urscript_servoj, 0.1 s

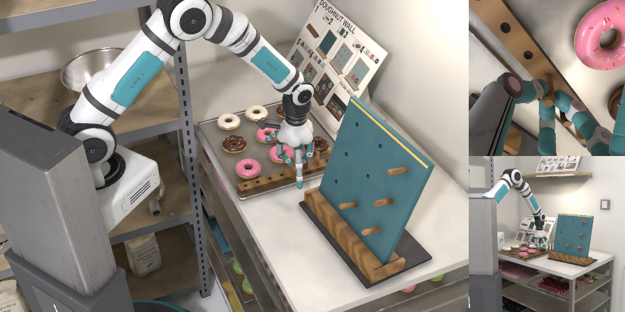R joints 32 41 100 0 39 3, 525 -293 62, 0 0 -100, 81 -58 0, 7, tips 0 -11 145, 107 -34 134, 8 11 146, -6 9 146, -107 -35 134. Torso joints 734. Base. Camera -563 -835 1146, 62 43 -66, 54 -84 -3
servoj([0.5641, 0.7147, 1.7393, 0.0051, 0.6822, 0.0561])
rq_move(243)
set_thumb([0.000, -0.011, 0.145])
set_index([0.107, -0.034, 0.134])
set_middle([0.008, 0.011, 0.146])
set_ring([-0.006, 0.009, 0.146])
set_little([-0.107, -0.035, 0.134])
set_torso([0.734])
set_base([0.000, 0.000, 0.0000])

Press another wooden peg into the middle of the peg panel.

servoj([0.5635, 0.6820, 1.7458, 0.0054, 0.7084, 0.0566])
rq_move(226)
set_thumb([0.000, 0.018, 0.121])
set_index([0.101, -0.032, 0.139])
set_middle([-0.009, -0.013, 0.125])
set_ring([0.011, -0.014, 0.124])
set_little([-0.101, -0.033, 0.139])
set_base([0.000, 0.000, 0.0001])
